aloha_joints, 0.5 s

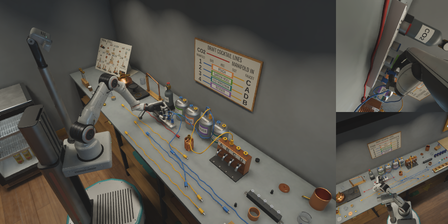R joints -50 53 100 -130 78 48, 657 300 871, 60 -76 -26, 78 63 -4, 1, tips 25 51 153, 26 83 156, 9 64 89, -15 62 80, -31 59 72. Torso joints 540. Base. Camera 395 -1117 2029, 14 78 -61, 97 -22 -6
[-0.868, 0.920, 1.738, -2.267, 1.358, 0.844, 0.01, 0.025, 0.051, 0.153, 0.026, 0.083, 0.156, 0.009, 0.064, 0.089, -0.015, 0.062, 0.080, -0.031, 0.059, 0.072, 0.540, 0.000, 0.000, 0.000]

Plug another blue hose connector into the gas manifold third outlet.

[-0.868, 0.890, 1.753, -2.258, 1.353, 0.824, 0.04, 0.025, 0.047, 0.153, 0.026, 0.086, 0.156, 0.009, 0.064, 0.088, -0.015, 0.062, 0.079, -0.031, 0.059, 0.073, 0.540, 0.000, 0.000, 0.000]
